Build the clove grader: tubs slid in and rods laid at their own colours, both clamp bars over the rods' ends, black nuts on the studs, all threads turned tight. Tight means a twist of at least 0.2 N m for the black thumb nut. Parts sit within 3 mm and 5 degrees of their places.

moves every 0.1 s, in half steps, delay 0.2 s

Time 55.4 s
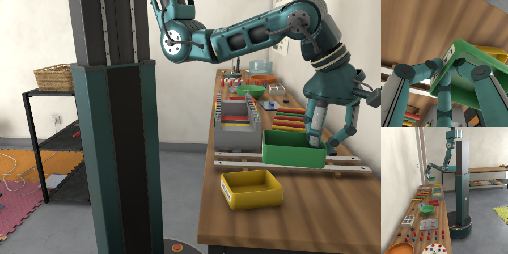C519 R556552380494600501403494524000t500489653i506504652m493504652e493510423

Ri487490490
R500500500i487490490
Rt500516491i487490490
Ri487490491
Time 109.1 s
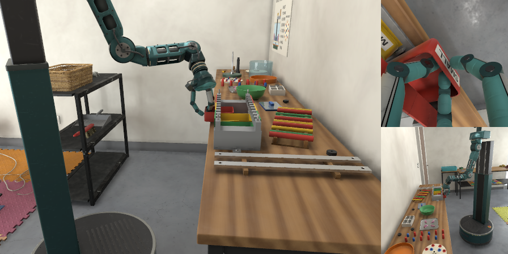C519 R515580522513599499459506591017t500484652i516509652m486508652e438520519

R498466501499500498500t500500501
R484468506498496483500
R470478511496494466500
R464494514498494452500
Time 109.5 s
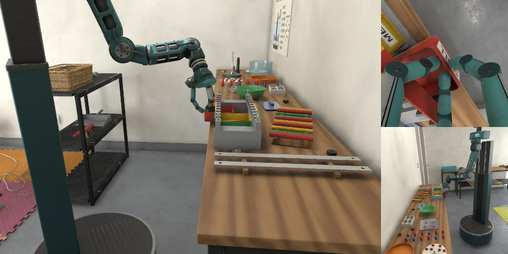C519 R515575522515599498459508591016t500483652i514508653m486508653e434521518

R466508514497494444500
R477522511498492442500
R488530507498492442500
R494534507499492444500
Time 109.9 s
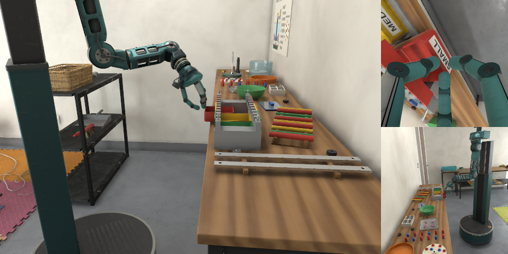C519 R508574525549587498461525589016t500484653i514508653m486508653e412524512

R496530507498492448500
R497524505500494457500
R497516505501494469500
R499506504500496484500
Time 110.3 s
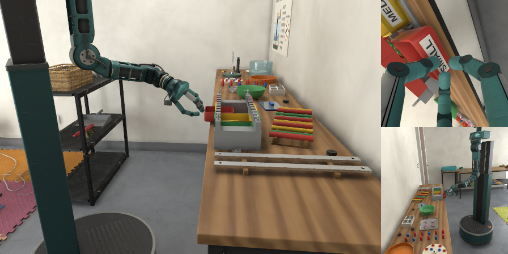C519 R508580526579562501468540586016t500484653i514508653m486508653e407524508

hold
hold
R500500498
R502500499t500502499i499499499m501499499
